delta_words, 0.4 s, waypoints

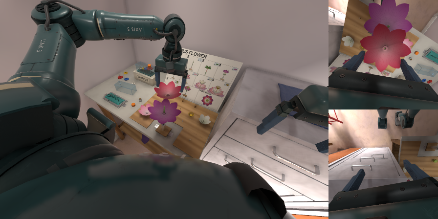R 296 234 118, 0 100 0, -93 0 38, 110. L 25 296 391, -1 100 0, -94 -1 34, 99. Base. Head 34 49. Camera 536, 0 76 65, 100 0 0

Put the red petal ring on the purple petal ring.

R right 0 tipaway 0 L left 15 down 4 near 50 cw 1 close 10 B500500500
